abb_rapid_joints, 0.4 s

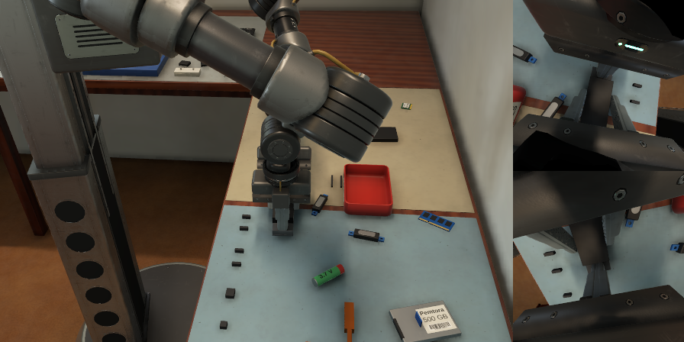R joints 65 27 -117 113 -61 -35 93, 324 -194 28, 1 0 -100, 98 -18 1, 0. L joints 54 1 -105 84 -38 -19 57, 333 -141 34, -10 -53 -84, -98 18 0, 43. Torso joints 845. Base. Camera 225 -989 779, 5 79 -61, 99 -10 -4
T_ROB_R: MoveAbsJ [64.7,26.8,-117.3,112.7,-61.3,-35.5,92.8], vmax, fine, tool0;
T_ROB_R: g_MoveTo 0.0;
T_ROB_L: MoveAbsJ [54.3,0.8,-104.6,84.0,-38.1,-18.9,56.6], vmax, fine, tool0;
T_ROB_L: g_MoveTo 42.7;
Set_torso [845.1];
Set_base [0.0,0.0,0.0];

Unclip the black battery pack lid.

T_ROB_R: MoveAbsJ [63.5,26.7,-117.5,110.7,-59.7,-35.7,90.9], vmax, fine, tool0;
T_ROB_R: g_MoveTo 0.1;
T_ROB_L: MoveAbsJ [54.1,0.8,-104.7,83.4,-37.6,-18.6,55.9], vmax, fine, tool0;
T_ROB_L: g_MoveTo 55.7;
Set_torso [843.8];
Set_base [0.2,0.0,0.0];
